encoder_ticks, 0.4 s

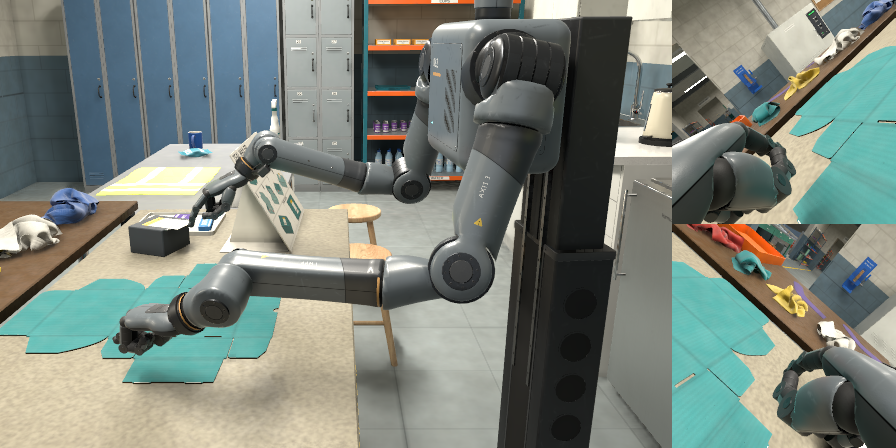R joints 5 18 3 103 19 -65 0, 585 -345 900, 10 1 -99, 99 4 10, 0, tips 35 78 95, 30 110 120, 6 40 64, -13 37 59. L joints 12 13 -14 82 30 -33 -18, 658 170 824, 34 -15 -93, -85 38 -37, 0, tips 36 -77 95, 29 -107 123, 6 -40 64, -13 -38 59. Torso joints 734. Base. Camera 405 1098 1325, -7 -96 -29, -100 8 0
2101,2253,2080,3219,2259,1313,2052,0,35,78,95,30,110,120,6,40,64,-13,37,59,2187,2195,1894,2982,2395,1673,1847,0,36,-77,95,29,-107,123,6,-40,64,-13,-38,59,734,0,0,2048

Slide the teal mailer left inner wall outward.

2125,2242,2065,3085,2265,1447,2016,0,36,77,95,29,111,120,6,40,64,-13,37,59,2185,2195,1894,2985,2395,1672,1847,0,36,-77,95,30,-111,120,6,-40,64,-13,-37,60,734,0,0,2048
